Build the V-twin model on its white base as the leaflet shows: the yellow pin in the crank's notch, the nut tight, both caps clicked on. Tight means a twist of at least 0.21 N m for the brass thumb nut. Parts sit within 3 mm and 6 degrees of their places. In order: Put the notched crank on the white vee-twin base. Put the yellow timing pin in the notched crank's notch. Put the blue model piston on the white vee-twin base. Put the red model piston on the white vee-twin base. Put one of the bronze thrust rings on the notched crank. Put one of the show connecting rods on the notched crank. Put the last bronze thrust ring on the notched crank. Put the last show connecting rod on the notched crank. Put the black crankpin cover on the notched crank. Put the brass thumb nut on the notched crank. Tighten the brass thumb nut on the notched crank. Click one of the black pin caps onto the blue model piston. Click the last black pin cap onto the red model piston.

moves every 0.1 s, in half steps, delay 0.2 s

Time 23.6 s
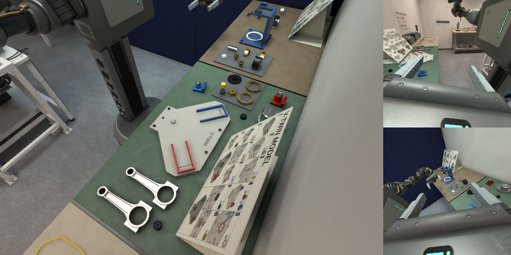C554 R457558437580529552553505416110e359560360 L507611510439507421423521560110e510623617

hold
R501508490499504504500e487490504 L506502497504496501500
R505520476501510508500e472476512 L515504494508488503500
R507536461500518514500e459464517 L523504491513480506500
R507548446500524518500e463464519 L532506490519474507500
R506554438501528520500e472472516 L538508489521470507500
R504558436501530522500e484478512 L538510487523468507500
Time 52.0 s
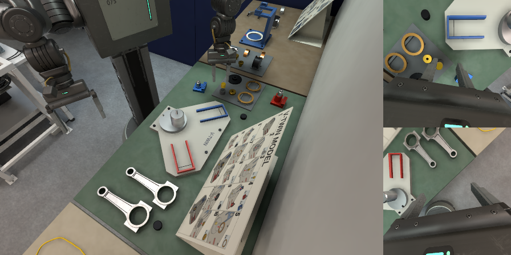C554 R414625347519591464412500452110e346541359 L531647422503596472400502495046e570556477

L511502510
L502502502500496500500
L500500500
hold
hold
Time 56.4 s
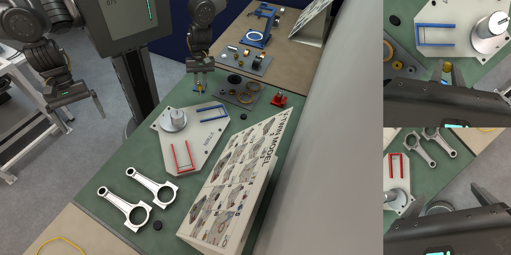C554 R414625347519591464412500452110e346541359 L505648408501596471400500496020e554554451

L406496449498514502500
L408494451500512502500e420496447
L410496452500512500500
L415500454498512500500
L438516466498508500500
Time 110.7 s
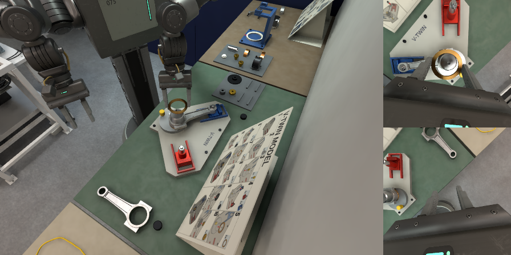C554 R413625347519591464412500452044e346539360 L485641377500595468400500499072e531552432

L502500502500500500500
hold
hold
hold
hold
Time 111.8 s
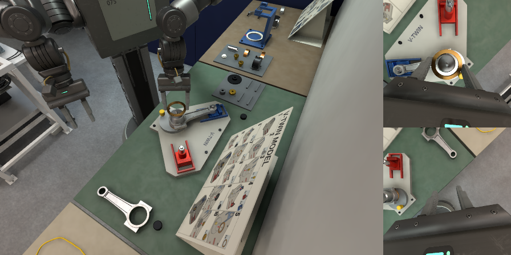C554 R414624347519591464412500452044e346539360 L485642377500595468400500500072e531553432

L500538502
L500532500e493516491
L500526500
L500522502
L500522502
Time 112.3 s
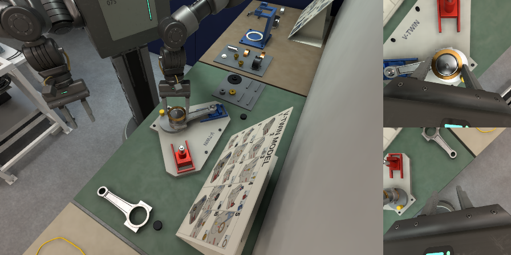C554 R414625347519591464412500452044e346539360 L484651377500595468400500500072e530559430

L500522500
L500520500
L500512500
hold
hold
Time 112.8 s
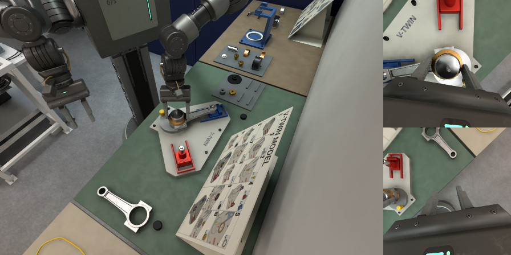C554 R414625347519591464412500452044e346539359 L484656377500595468400500500072e530563429

hold
hold
hold
L500500500500500500515
hold
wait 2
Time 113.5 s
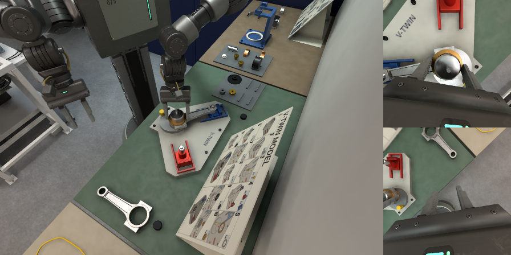C554 R414625347519591464412500452044e346539359 L484657377500595468400500500072e530563429

hold
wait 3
R511512481501494504511 L500474502
R523526461505488507500 L503448504
R534540440511482510500 L517432512498496500500
R542548425513478512500e541548465 L533432527498492500500
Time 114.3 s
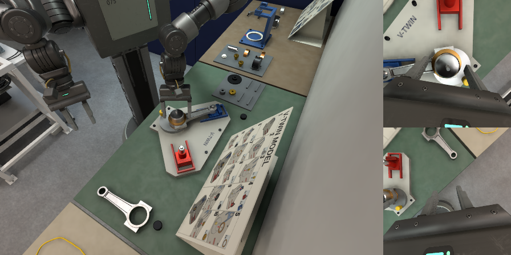C554 R415626344518592465414498450044e346540359 L484653378500595468400500500087e530562429

R545554417515476512500 L556446546498484498500
R547554419515476512500 L576468563498480498500
R545554419512476514500 L585478572498478500500e563472561
R547552417512476514500 L587478574498476500500
R547550417513476512500e600546477 L587480574498476500500
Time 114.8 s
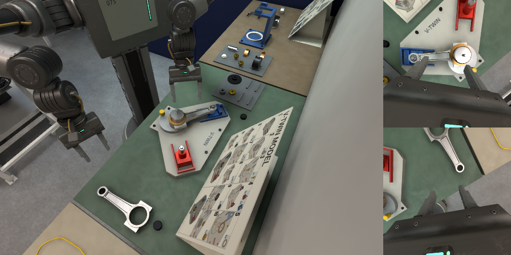C554 R426640324513597481426497433055e359550351 L497640389505594466401501488087e539551439

R545552417513476512500e607554484 L585480572498478500500
R540552423511476511500e620550494 L580480569498478498500
R538546428511478511500 L574482564498480498500
R532538438509482509500 L574482564498480500500
R527530451507486507500 L578482567498478500500
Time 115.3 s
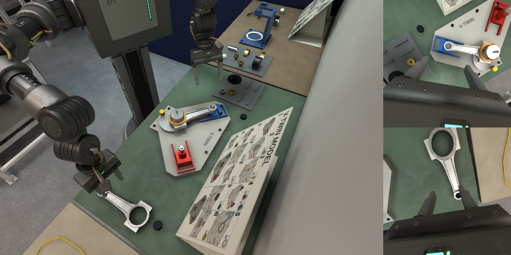C554 R438653304504600495442498418055e387562346 L518634408513593465405501468087e555545458

R520518468501490504500e596566525 L581480571498478500500e540490596
R512506485e549540514 L583478574498478498500
Re512512504 L581478571498478498500e532490605
Re500498498 L579478571498476498500e522492612
L570482564498480500500e515500603
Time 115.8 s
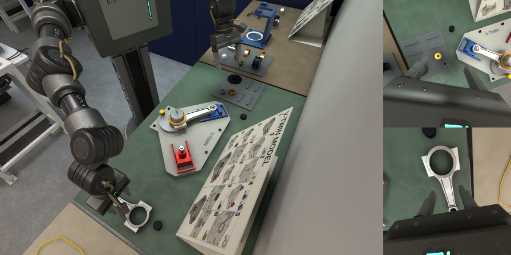C554 R443659295500600499450499413055e414577351 L540629426520592466413500450087e567542483

R502498498500500500500 L558484550498484500500e512508580
L538490531500490498500
L517498512
hold
hold
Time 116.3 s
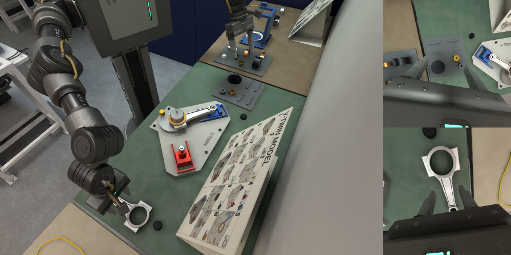C554 R443659295500600499450499413055e415577352 L554625440525591467421500438087e571543507

L498498500500498500500
R500498502
hold
L500500500
hold
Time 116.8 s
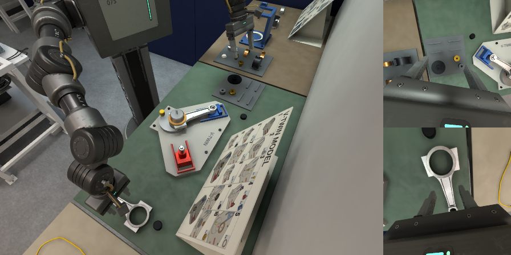C554 R443659295500600499450499413055e415577351 L554625439526591468422500438087e571543507

hold
R500500500
R500502500
hold
hold
hold
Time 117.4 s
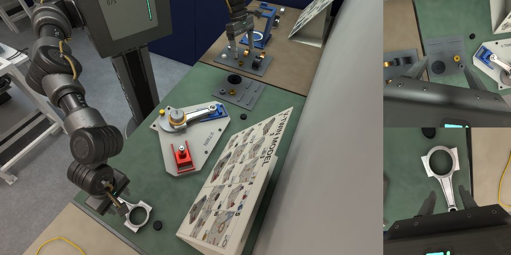C554 R443659295500600499450499413055e415577351 L554625439526591468422500438087e571543507

hold
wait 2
R498516500
R498534502
R498546502
R500546500
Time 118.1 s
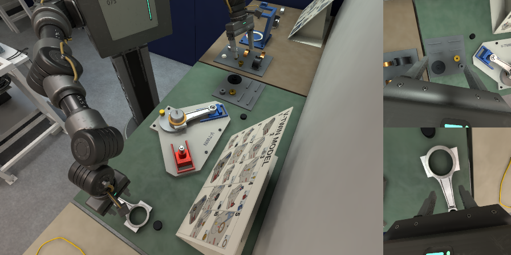C554 R443661295500600499450499413055e415578351 L554625439526591468422500438087e571543507

R500538500
R502528500
R500514500
hold
hold
